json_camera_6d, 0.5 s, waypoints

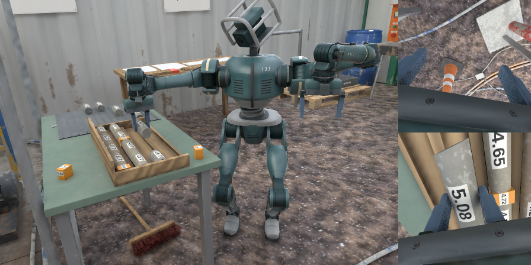R -234 -23 1217, 5 92 38, -89 21 -40, 42. L 423 -65 1044, 5 93 37, 98 3 -22, 110. Base. Camera 507, -5 -93 -37
{"right": {"position": [-0.234, -0.023, 1.217], "rotation": [0.450, 0.319, -0.834, -0.892, 0.213, -0.400], "gripper": 0.042}, "left": {"position": [0.423, -0.065, 1.044], "rotation": [0.211, -0.369, 0.905, 0.976, 0.030, -0.216], "gripper": 0.110}, "base": [0.000, 0.000, 0.000]}

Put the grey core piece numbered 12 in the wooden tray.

{"right": {"position": [-0.206, -0.004, 1.161], "rotation": [0.450, 0.314, -0.836, -0.891, 0.210, -0.402], "gripper": 0.032}, "left": {"position": [0.423, -0.065, 1.044], "rotation": [0.211, -0.369, 0.905, 0.976, 0.031, -0.215], "gripper": 0.110}, "base": [0.000, 0.000, 0.000]}
